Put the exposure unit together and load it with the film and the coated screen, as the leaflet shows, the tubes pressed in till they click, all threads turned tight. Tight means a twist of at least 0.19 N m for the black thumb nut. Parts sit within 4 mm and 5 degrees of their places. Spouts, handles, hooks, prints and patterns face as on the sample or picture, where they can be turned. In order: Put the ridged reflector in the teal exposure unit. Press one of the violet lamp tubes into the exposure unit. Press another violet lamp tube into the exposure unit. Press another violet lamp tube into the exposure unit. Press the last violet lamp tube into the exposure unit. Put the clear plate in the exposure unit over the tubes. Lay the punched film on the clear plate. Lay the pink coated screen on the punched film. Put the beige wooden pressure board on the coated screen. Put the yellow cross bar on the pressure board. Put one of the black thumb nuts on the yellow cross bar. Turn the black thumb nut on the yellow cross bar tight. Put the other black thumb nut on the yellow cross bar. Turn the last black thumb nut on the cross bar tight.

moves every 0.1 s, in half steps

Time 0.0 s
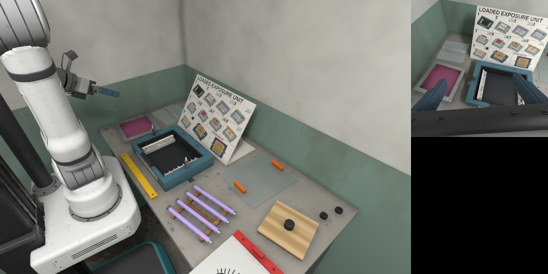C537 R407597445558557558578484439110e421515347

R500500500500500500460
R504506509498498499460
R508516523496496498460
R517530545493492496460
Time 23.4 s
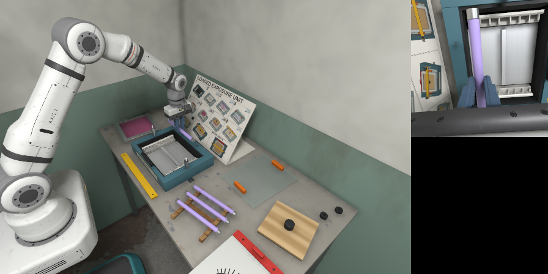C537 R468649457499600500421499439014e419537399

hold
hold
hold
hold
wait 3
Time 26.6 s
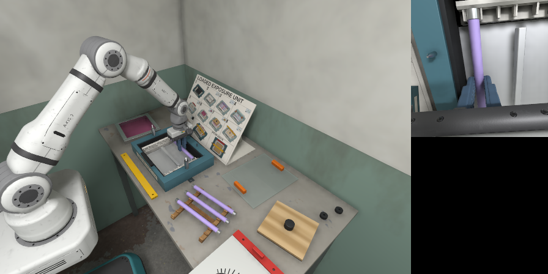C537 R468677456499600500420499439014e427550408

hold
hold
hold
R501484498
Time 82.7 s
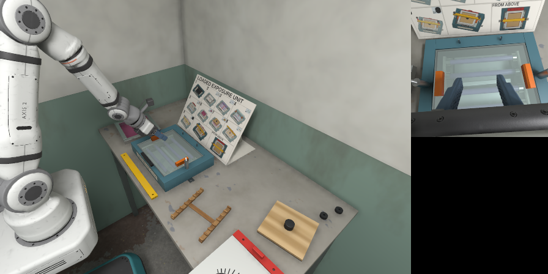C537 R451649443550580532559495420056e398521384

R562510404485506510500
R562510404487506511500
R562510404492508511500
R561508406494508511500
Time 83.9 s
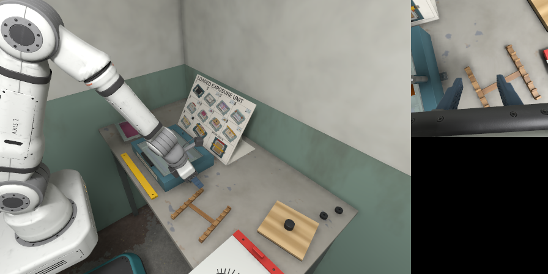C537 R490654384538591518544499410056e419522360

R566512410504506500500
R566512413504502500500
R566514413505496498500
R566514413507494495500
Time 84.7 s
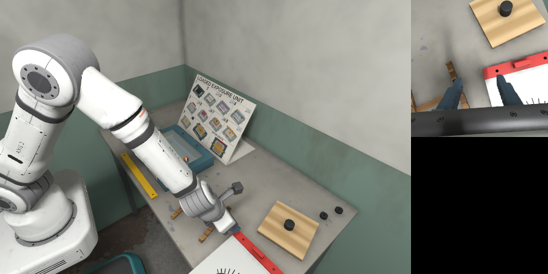C537 R518660348542585531551506414056e439535338

R567516420508480481500
R563516425507480479500
R549512442506484480500
R531508462503490486500
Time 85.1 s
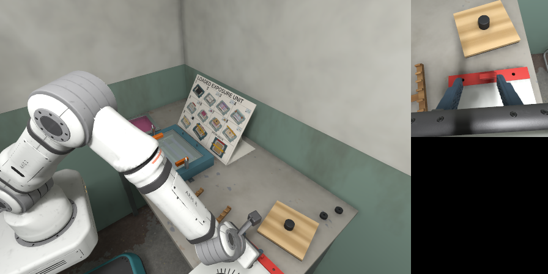C537 R531664332548577541562503422056e447545326

R516502483
R505500496499500497500
hold
hold
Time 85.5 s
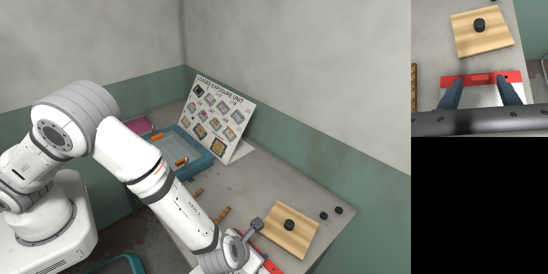C537 R532664330550575542564500423056e448546324

hold
hold
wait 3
R504508505
R509520509
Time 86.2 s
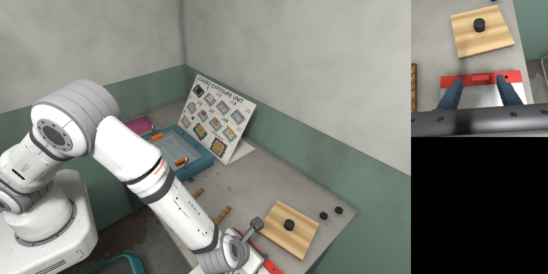C537 R533665331550575542564500423056e449547324

R516536513
R518546514
R516542513
R512532511
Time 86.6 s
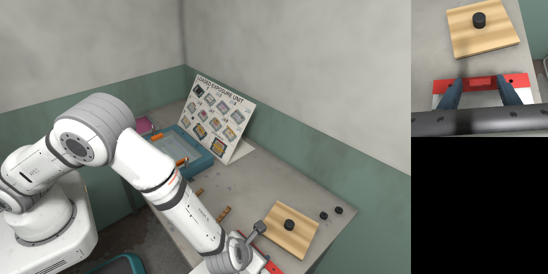C537 R536673333550576542564500423056e454553324

R507522508
R506516506
hold
R502502501
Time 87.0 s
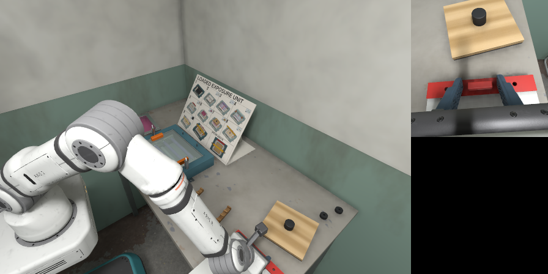C537 R537677334550576542564500423056e456556325

hold
R500500500500500500460
R500500500500500500460
R500500500500500500460
R500498500500500500460
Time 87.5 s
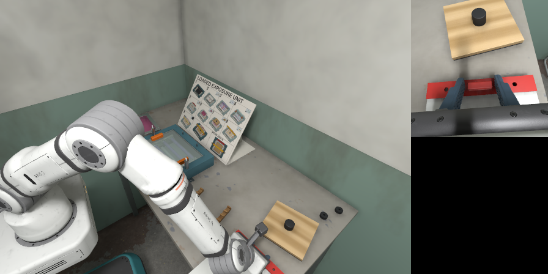C537 R537677335550576542564500423045e456556325

R500498500500500500460
R500498500500500500490
R498500499500500500490
R498500499500500500490
hold
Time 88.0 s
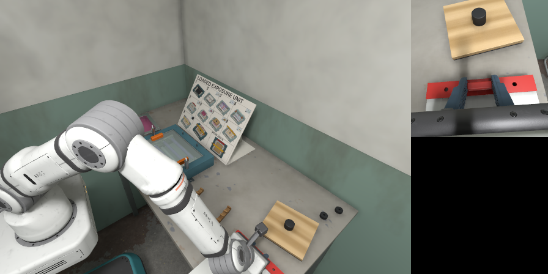C537 R537677334550576542564500423039e456556325

hold
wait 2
R500482500
R499466506
R487452529498500504500
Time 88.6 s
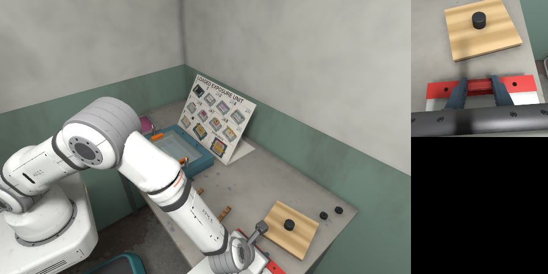C537 R537673335550575542564500423039e455554325

R472450557495500509500
R461458581495502513500
R455470594494502515500
R454478600493502512500
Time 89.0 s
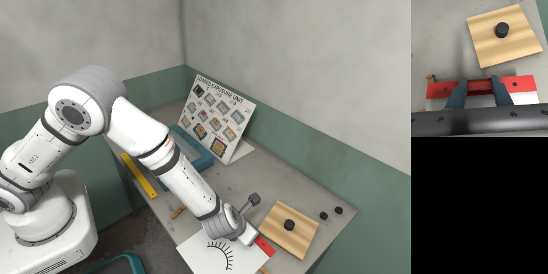C537 R530665350545581539563503422039e449543336

R454476600493500512500
R453474597494500511500
R454472596494500508500
R453472597494500503500
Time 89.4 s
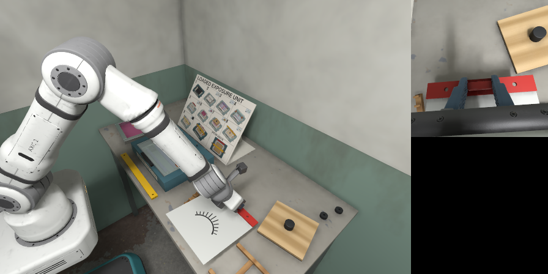C537 R521660371539585535562504422039e441536349

R455470598493498501500
R456466596494498499500
R457464595496498498500
R457462595497498496500
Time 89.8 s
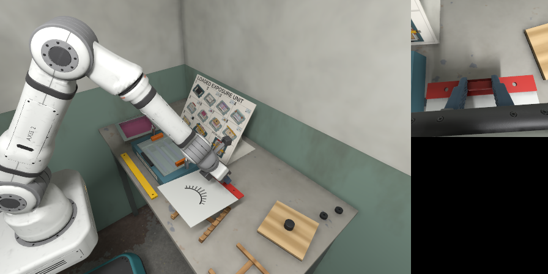C537 R512653391539587531562500422039e432529360

R457462595498498495500
R457462597499498493500
R456466599502498492500
R456472599504498493500
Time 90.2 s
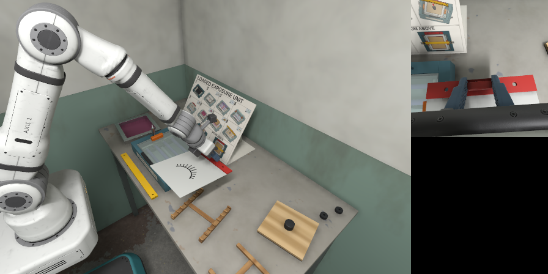C537 R503646412544585531563496423039e422525369

R456478601504498493500
R454488600504500493500
R453496602506502494500
R453506602507502495500
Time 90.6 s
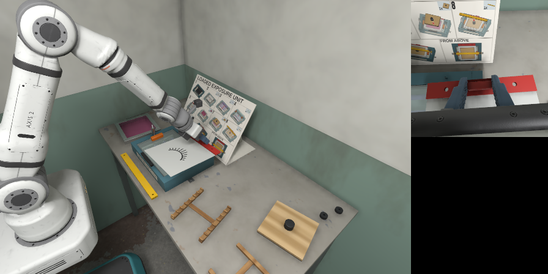C537 R494643433548581533563494422039e416525377

R454514600509502496500
R452522599512502495500
R451528596512502495500
R455540589511502497500
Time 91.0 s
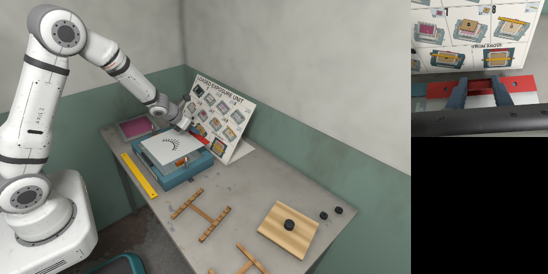C537 R484648454552577537561497421039e414529389

R461550577509502500500
R476548549
R491540520499500502500
R498522504
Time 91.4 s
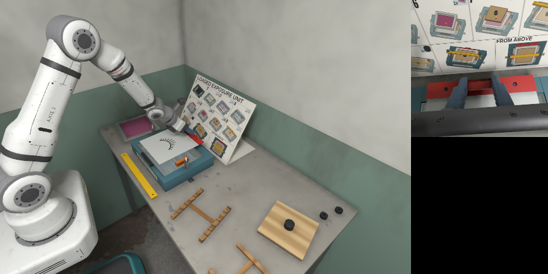C537 R479657465553575539560500420039e416536400

hold
hold
hold
hold
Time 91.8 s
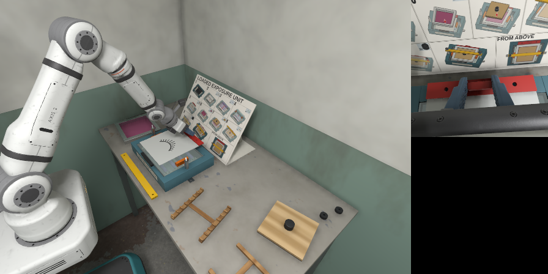C537 R479658465552576539560500420039e416537401

hold
R500512500
R500526500
R500532500
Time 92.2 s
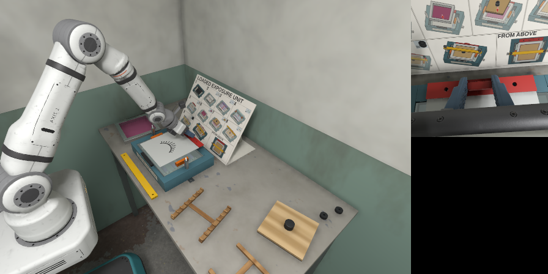C537 R479662465552576539560500420039e417538402

R498528499
R499520497
R499516497
hold
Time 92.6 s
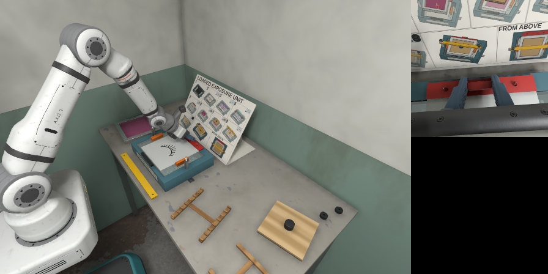C537 R479666465552576539560500420039e419541404

hold
hold
R500500500502500501510
hold
R500500500500500500500
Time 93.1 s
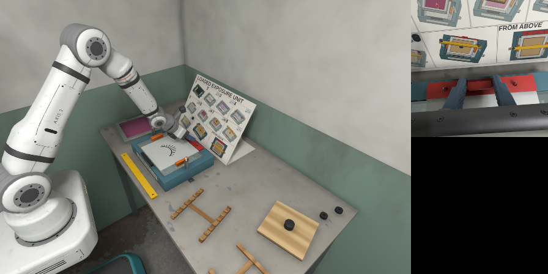C537 R479666465552576540560500420048e420541404

hold
hold
hold
R500484500
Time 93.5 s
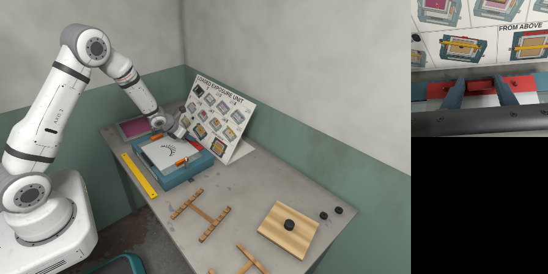C537 R479666465552576539560500420049e420541404

R494468503500498500487
R468460517496488500500
R442462533491476500500
R425470544491470500500
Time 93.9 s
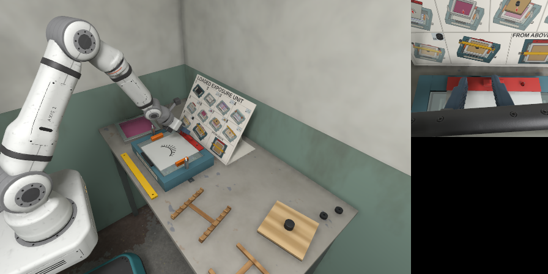C537 R471658470548577542569497428036e414537402

R418480547490466502500
R414490547487464502500
R414490547489464503500
R414494543491464504500
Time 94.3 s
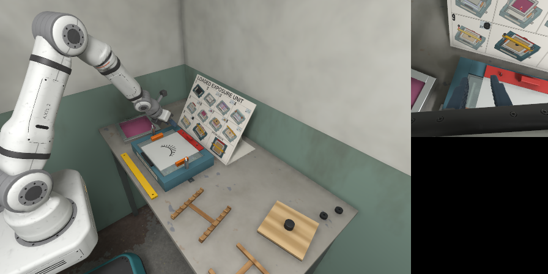C537 R453656480535581547585493448036e407534403

R414496538491464504500
R413500536491464504500
R412502533493464505500
R412504530495464504500
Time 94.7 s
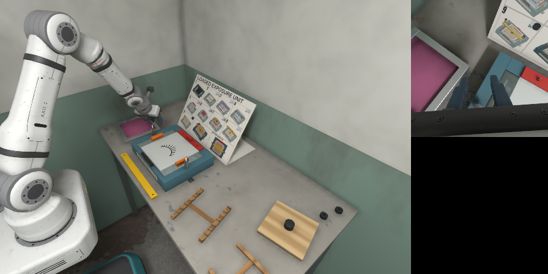C537 R435656487520585549596494472036e401533405

R413506528495462504500
R412508526499462506500
R413510524501462507500
R416512521502462505500
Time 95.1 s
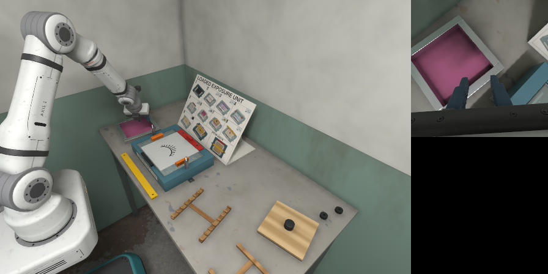C537 R417658492503586551600497499036e397534407

R416514521502462505500
R415516520502462505500
R415516519504462505500
R415518519506464506500
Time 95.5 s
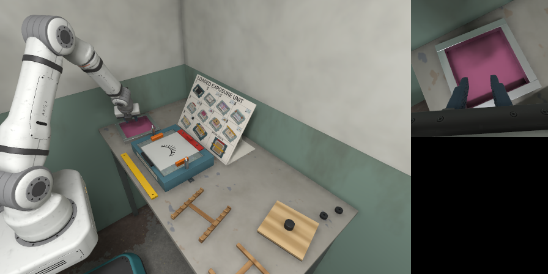C537 R399662497486585552597500526036e393537412

R417518519508464506500
R420518519511466506500
R426518515511468506500
R442514512509476505500
